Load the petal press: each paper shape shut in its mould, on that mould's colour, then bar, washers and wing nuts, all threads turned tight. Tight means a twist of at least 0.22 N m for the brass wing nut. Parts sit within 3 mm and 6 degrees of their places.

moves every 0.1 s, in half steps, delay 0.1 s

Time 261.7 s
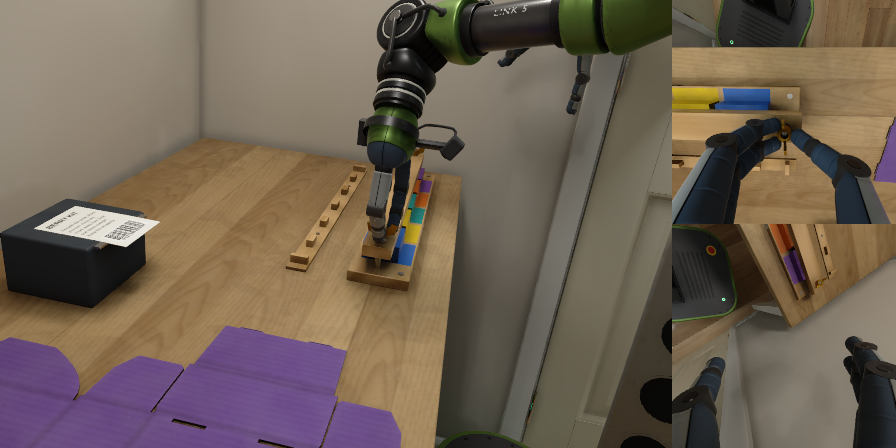C523 R595538522467591524426459554126t500425646i512574647m488574647e668477465 L521574427501600503469503405012t500517645i512487647m488489646e584488386

L498498515t500513500
L491498520496500500500
L482500525t500501500
L480500528497498499500t500497500
L488500535500498500500
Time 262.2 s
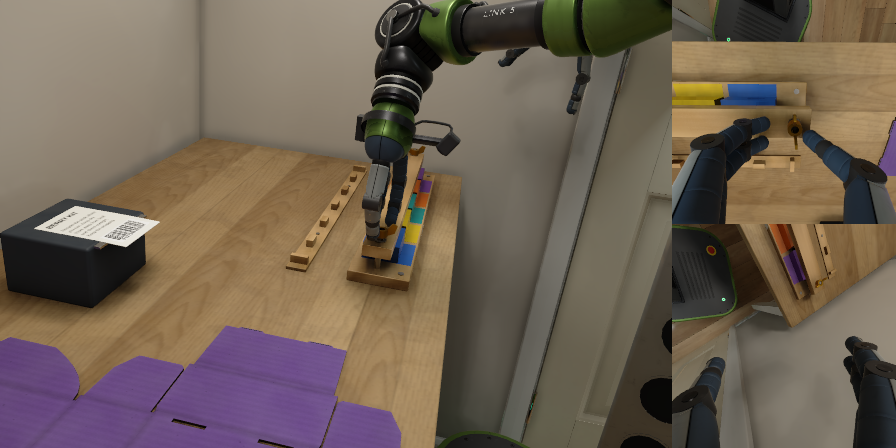C523 R595538522467591524426459554126t500425646i512574647m488574647e668477465 L519574431500600500470500405034t500527645i512476647m488476646e580490388

L502500538
L520500534500496500500t500497500
L535500523500496500500t500496500
L545500506500494500500t500495500
L549500485502494499500
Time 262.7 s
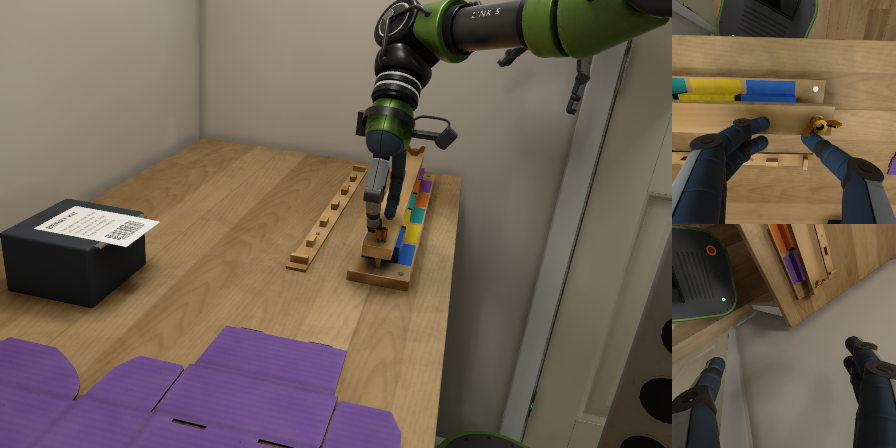C523 R594539522467591524426459554126t500425646i512574647m488574647e668477465 L522574437500600500472500404032t500526646i512476647m488476646e575491388

L539502468502492499500t500497500
L523502456
L501502455499492498500
L480502458499490498500t500503500
L460502475500490500500t500505501
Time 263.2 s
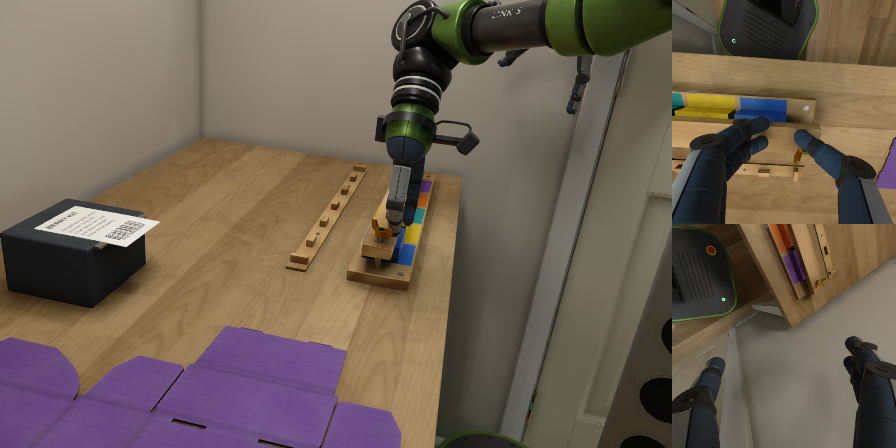C523 R595539522467591524426459554126t500425646i512574647m488574647e668477465 L526574430500600500476500403026t500519645i512476647m488476646e580489384

L449502493500490500500t500507501
L446500516501490502500t500507501
L457500533500490500500
L478500541500490500500
L498500543500490500500
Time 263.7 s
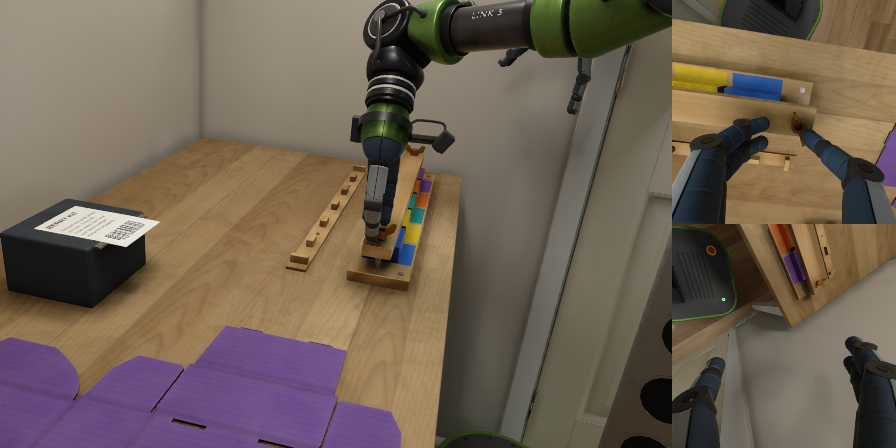C523 R595538522467591524426459554126t500425646i512574647m488574647e668477465 L518574432501600500484500401036t500529646i512476647m488476646e578491391

L520500534500490500500t500497500
L538500521500490500500t500495499
L546500503500488500500t500494499
L550502482500486500500t500495499
L536500467500486500500
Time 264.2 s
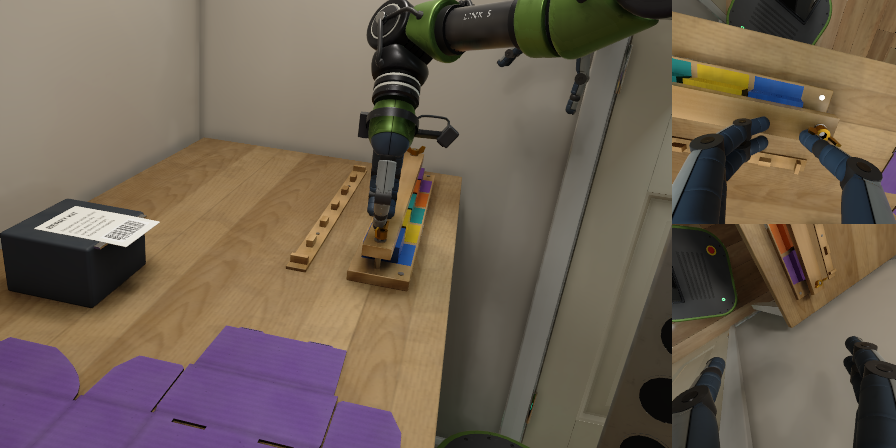C523 R594539522467591524426459554126t500425646i512574647m488574647e667477465 L523574436500600500491500400031t500524645i512476647m488476646e575491389

L518500456500486500500t500499500
L494502455499486498500
L474502460499486498500t500504501
L456502477500486500500
L446502495501488502500t500506502
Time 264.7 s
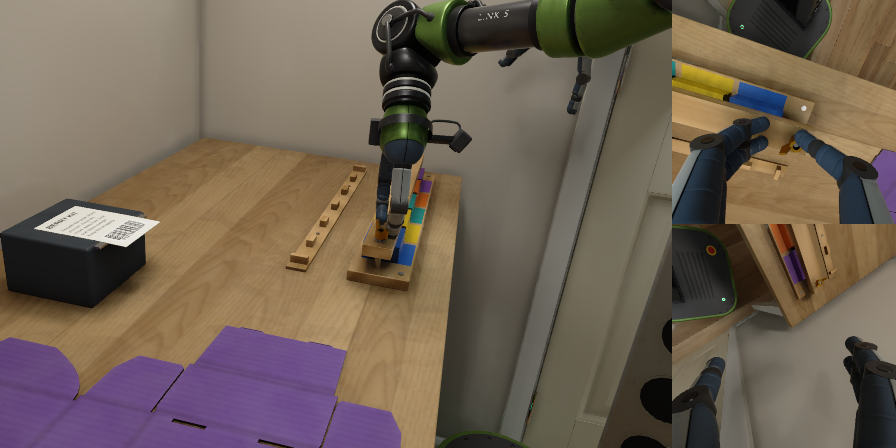C523 R595538522467591524426459554126t500425646i512574647m488574647e668477465 L523574429501600500500500400030t500523645i512476647m488476646e580490390

L446502516501488502500t500504501
L458502532500488500500
L480500540500488500500
L504500542500488500500
L527500533500488500500t500497500
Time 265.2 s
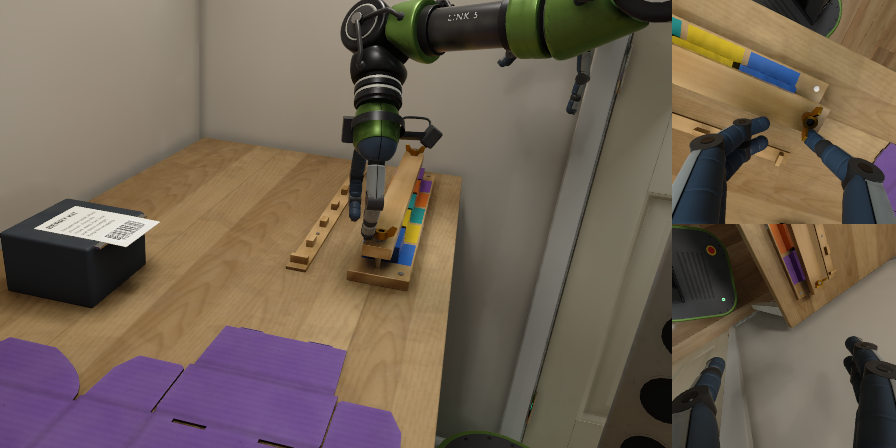C523 R594538522467591524426459554126t500425646i512574647m488574647e668477465 L516575434500600500509500400036t500530646i512476647m488476646e575492396

L540500520500488500500t500495499
L550500498500486500500t500495499
L547500481502486499500t500497499
L533500466502486499500
L516502456501486497500
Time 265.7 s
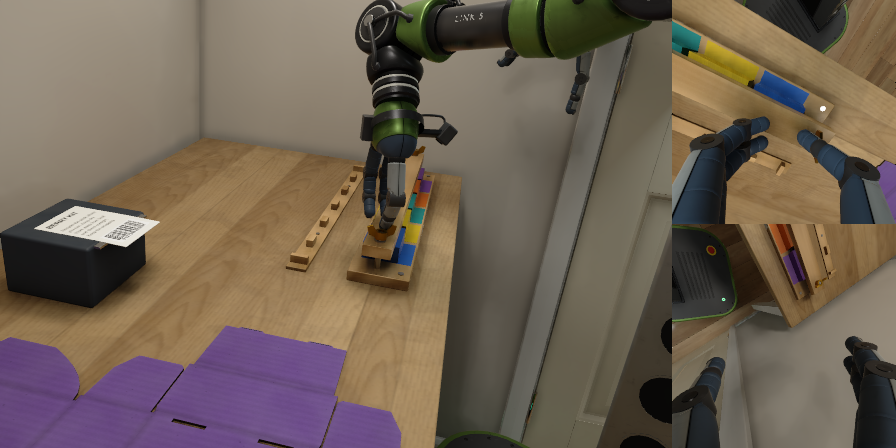C523 R594539522467591524426459554126t500425646i512574647m488574647e667477465 L523574435500600501517501401028t500521644i512476647m488476646e576492392

L490502455500488500500t500503501
L469502460500488500500t500505502
L453502477500490500500
L444502496500490500500t500505501
L449502516500490500500
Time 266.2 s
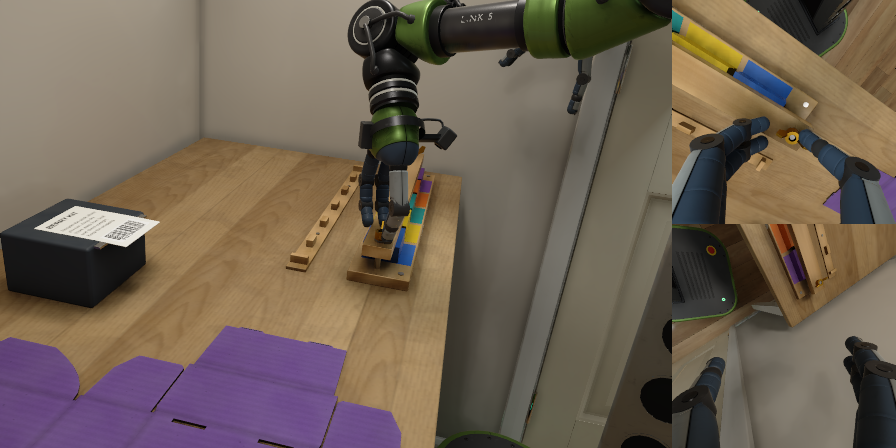C523 R595538522467591524426459554126t500425646i512574647m488574647e668477465 L519575429500600501525501403034t500527646i512476647m488476646e578492395

L463502531498490501500
L487500540498492501500
L510500541500492500500t500496499
L531500533500494500500t500495499
L546500519502492499500t500494499
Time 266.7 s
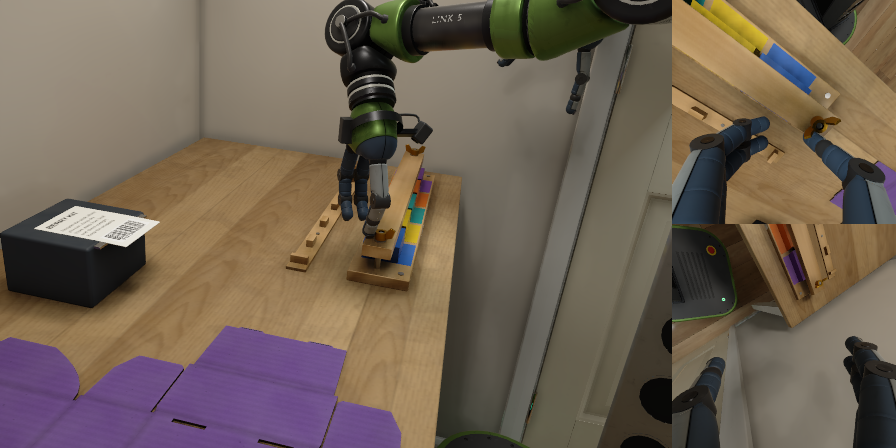C523 R594538522467591524426459554126t500425646i512574647m488574647e667477465 L515575435500600500531500405034t500527646i512476647m488476646e572493399

L550500498t500496499
L546500480502492499500
L530502464
L511502456500494500500t500502501
L486502457t500504502
